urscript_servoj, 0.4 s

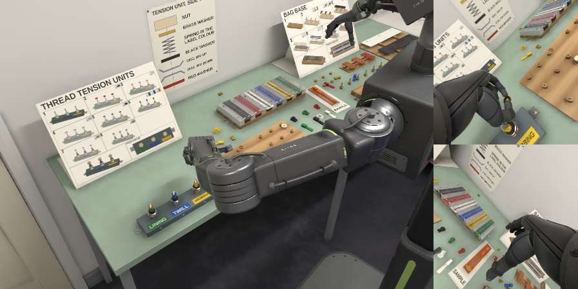R joints 34 91 -20 126 -103 71 -142, 441 -358 291, 0 0 -100, 100 0 0, 81, tips 13 -10 103, 18 89 104, 3 90 105, -11 90 102, -24 88 86. L joints 94 72 -120 106 77 -26 18, 501 303 89, -2 -10 -99, -92 39 -2, 5, tips 15 -26 90, 16 -50 92, 5 -38 55, -8 -35 49, -18 -34 45. Torso joints 777. Base. Camera -157 873 933, 54 -53 -65, -72 -69 -4
servoj([0.5979, 1.5812, -0.3476, 2.1965, -1.8002, 1.2452, -2.4787]) # right
rq_move(0) # right
set_thumb([0.013, -0.010, 0.103]) # right
set_index([0.018, 0.089, 0.104]) # right
set_middle([0.003, 0.090, 0.105]) # right
set_ring([-0.011, 0.090, 0.102]) # right
set_little([-0.024, 0.088, 0.086]) # right
servoj([1.6373, 1.2639, -2.0905, 1.8505, 1.3476, -0.4589, 0.3168]) # left
rq_move(241) # left
set_thumb([0.015, -0.026, 0.090]) # left
set_index([0.016, -0.050, 0.092]) # left
set_middle([0.005, -0.038, 0.055]) # left
set_ring([-0.008, -0.035, 0.049]) # left
set_little([-0.018, -0.034, 0.045]) # left
set_torso([0.777])
set_base([0.000, 0.000, 0.0000])

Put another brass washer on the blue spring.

servoj([0.5937, 1.5831, -0.3516, 2.1978, -1.8049, 1.2387, -2.4763]) # right
servoj([1.6551, 1.3872, -2.0964, 1.7282, 1.3934, -0.4755, 0.3895]) # left
rq_move(255) # left
set_thumb([0.015, -0.030, 0.088]) # left
set_index([0.016, -0.046, 0.090]) # left
set_middle([0.005, -0.037, 0.055]) # left
set_ring([-0.008, -0.034, 0.050]) # left
set_torso([0.779])
set_base([0.000, 0.000, 0.0002])
